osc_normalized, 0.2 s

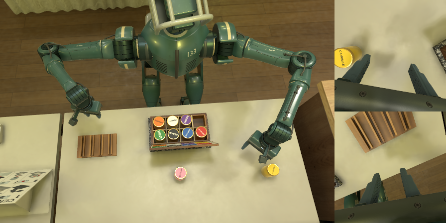R 308 -378 914, 0 0 -100, -22 -98 0, 40. L 516 304 900, 16 -16 -97, -70 -72 0, 78. Base. Camera 698 -67 1929, -36 2 -93, 5 100 0

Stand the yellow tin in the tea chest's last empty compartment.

[0.000, 0.000, 0.000, 0.000, 0.000, 0.000, 0.28, 0.165, 0.245, -0.026, 0.017, 0.029, 0.000, -0.43, 0.000, 0.000, 0.000]
